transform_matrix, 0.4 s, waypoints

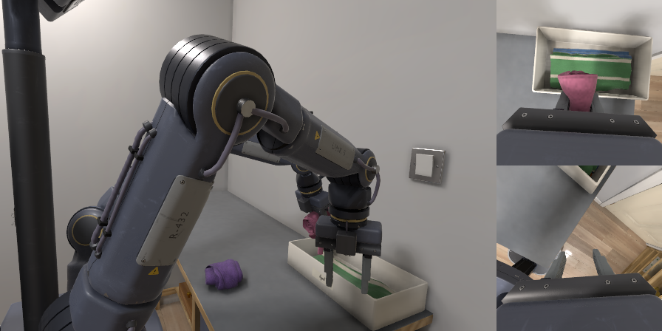R 483 -204 941, 8 0 -100, 64 -77 5, 52. L 650 56 938, 40 0 -91, -1 -100 -1, 28. Base. Camera 79 -566 1231, 45 88 -14, 89 -45 4
right matrix: 0.768 0.635 0.083 0.483 0.638 -0.770 -0.001 -0.204 0.063 0.054 -0.997 0.941; gripper: 0.052
left matrix: 0.915 -0.012 0.404 0.650 -0.014 -1.000 0.002 0.056 0.404 -0.007 -0.915 0.938; gripper: 0.028
base: 0.000 0.000 0.000

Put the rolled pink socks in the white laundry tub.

right matrix: 0.768 0.635 0.083 0.482 0.638 -0.770 -0.002 -0.204 0.063 0.054 -0.997 0.941
left matrix: 0.907 -0.010 0.420 0.692 -0.011 -1.000 0.000 0.036 0.420 -0.004 -0.907 0.930; gripper: 0.027
